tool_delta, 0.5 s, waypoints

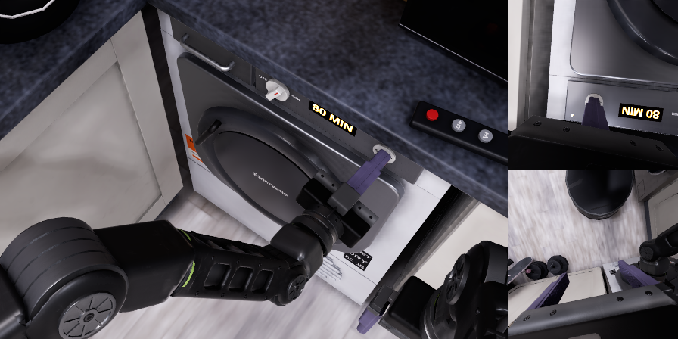R 186 670 103, 0 100 0, -81 0 59, 110. L 206 799 417, 65 13 75, -74 -12 66, 0. Camera 1595, 1 89 45, 100 -1 0

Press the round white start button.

R499500501 L502500479500501499540
